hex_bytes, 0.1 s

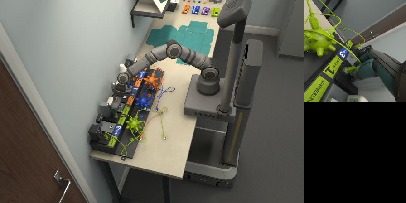R -305 1372 1070, -20 98 -3, -37 -11 -92, 0, tips 9 33 103, 13 50 105, 6 38 53. Base. Camera 1491, -5 77 64, 100 7 0

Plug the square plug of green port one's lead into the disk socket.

7F87F4808800800800FFF800800800800800800800800800800800800
